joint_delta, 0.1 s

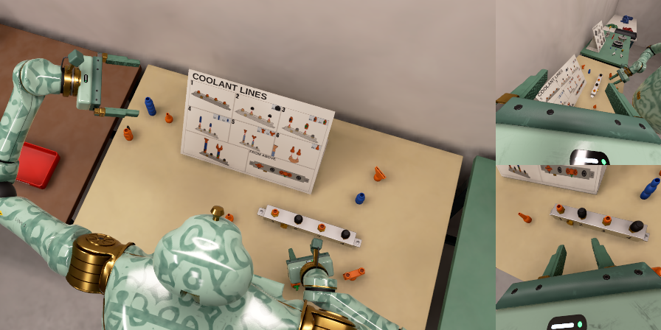R joints 10 56 -63 140 18 -71 -109, 293 -148 112, 57 32 -76, 49 -87 0, 48. L joints 36 73 -2 104 -74 86 -75, 432 317 512, 36 -86 -35, -93 -34 -13, 110. Torso joints 434. Base. Camera -109 -152 1663, 36 13 -93, 31 -95 -1

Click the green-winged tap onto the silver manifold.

R398548478523327556554500 L501500499500499500501500
